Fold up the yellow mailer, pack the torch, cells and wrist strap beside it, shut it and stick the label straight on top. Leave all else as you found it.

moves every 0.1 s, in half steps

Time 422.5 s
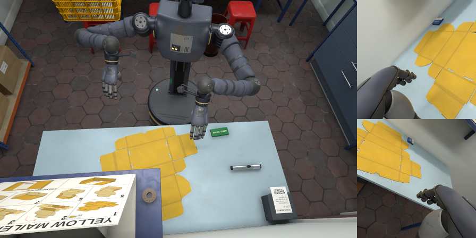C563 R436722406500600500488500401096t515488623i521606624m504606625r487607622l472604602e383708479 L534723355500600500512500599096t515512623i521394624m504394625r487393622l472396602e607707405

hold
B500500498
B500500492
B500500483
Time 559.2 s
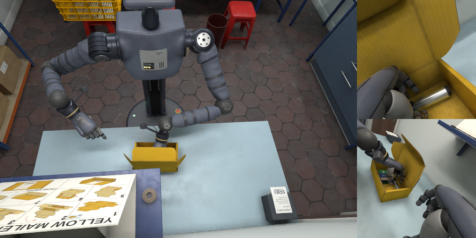C563 R425721344524597500568483428044t515506624i515587626m506543574r490540566l479538559e355710421 L483756319474593476502526597024t514482625i515429626m507456574r490459565l479460559e573718382

L502434504t501496500r500501501l500501501e508472482
L505428509t501495499e512466480
L506430511e511470483
L504456507
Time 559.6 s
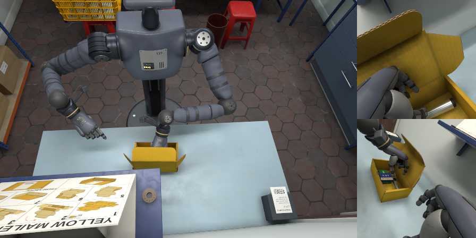C563 R425721344524597500568483428044t515506624i515587626m506543574r490540566l479538559e355710421 L484743320474593476502526597020t515478625i515429626m507456574r490460566l478461560e575712379

hold
hold
L500500500
hold
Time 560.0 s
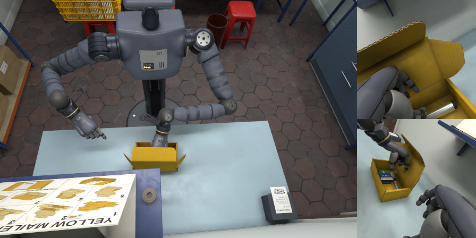C563 R425721344524597500568483428044t515506624i515587626m506543574r490540566l479538559e355710421 L484740321474593476502526597019t515477624i515429626m507456574r490460566l478461560e575711378

Le491530516
Le478560535
Le471568543
Le464566544
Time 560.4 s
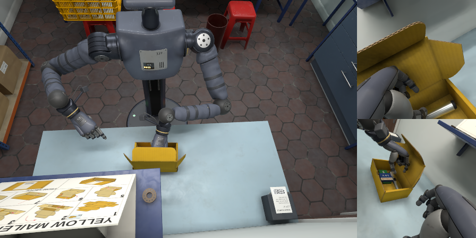C563 R425721344524597500568483428044t515506624i515587626m506543574r490540566l479538559e355710421 L484739321474593476502525597019t515477624i515429626m507456574r490460566l478461560e571721384

Le458564545
Le452560546
Le447556549
Le442550549
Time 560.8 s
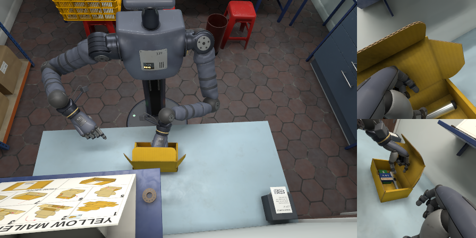C563 R425721344524597500568483428044t515506624i515587626m506543574r490540566l479538559e355710421 L484739321474593476502525597019t515477624i515429626m507456574r490460566l478461560e561735394

Le437546547
Le431542548
R502500499t500496500i500505500 L504498503498502501500t500504500i500496500e439532546
R510496490495494496500t500491500i500510500 L533488514494512501500t500512500i500488500e523510531
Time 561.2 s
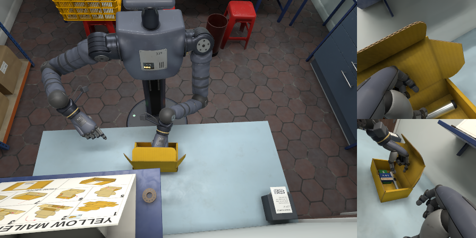C563 R425721343525597500568482429048t515504625i515590626m506543574r490540566l479538559e355710421 L485739321473593476504526596023t515479624i515427626m507456574r490460566l478461560e547743405

R522490477490486494500 L571476530488524499500t500520500i500480500e606488525
R530488471487484493500 L592470537485532501500t500522500i500478500e636476534
R530488471486484491500 L593470539485534501500
R526488472488484490500 L590468541485534501500
